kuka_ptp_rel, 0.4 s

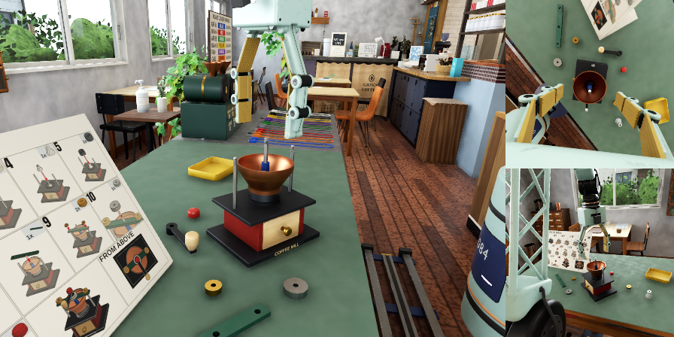R joints -4 18 125 0 37 -44, 593 42 246, 0 0 -100, 75 -66 0, 132. Torso joints 145. Camera 503 674 380, 17 -93 -34, -98 -19 2

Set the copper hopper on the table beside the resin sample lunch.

PTP_REL {A1 0.04, A2 2.37, A3 1.62, A4 -0.05, A5 -3.98, A6 0.02}
